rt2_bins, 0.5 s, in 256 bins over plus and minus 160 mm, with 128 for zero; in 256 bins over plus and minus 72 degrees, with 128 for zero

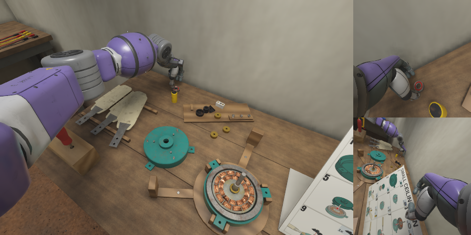R 463 -332 322, 0 0 -100, 61 79 0, 16, tips 17 25 106, 17 69 108, 6 44 74, -10 40 66. L 695 384 46, -1 0 -100, -99 -13 1, 47, tips 15 -16 124, 24 -78 125, 6 -78 125, -10 -40 66. Base. Head 32 47. Camera 161 43 492, 58 36 -73, 53 -85 0

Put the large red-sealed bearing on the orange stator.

0 128 128 128 128 128 128 212 128 128 128 128 128 128 128 128 128 128 128 128 129 128 114 127 128 129 130 128 128 128 128 128 128 128 128 128 128 128 128 128 128 128 128 128
